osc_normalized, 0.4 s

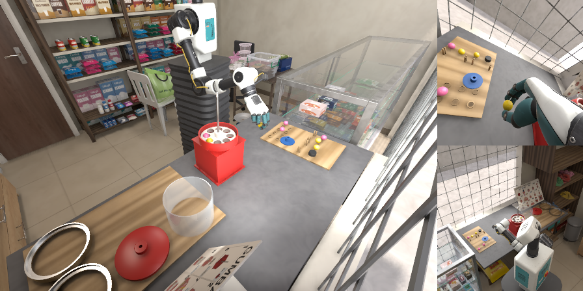R 571 -321 110, 5 8 -100, 89 -46 0, 20, tips 15 30 125, 24 66 126, 6 64 125, -9 41 64, -21 39 58. Base. Camera 863 -1052 584, -46 64 -61, 82 57 -3

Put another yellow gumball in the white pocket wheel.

[-0.266, -0.409, 0.319, -0.007, -0.001, -0.416, 0.90, 0.000, 0.000, 0.000, 0.000, 0.000, 0.000, 0.000, 0.000, 0.000, 0.000, 0.000, 0.000, 0.000, 0.000, 0.000, 0.000, 0.000, 0.000]
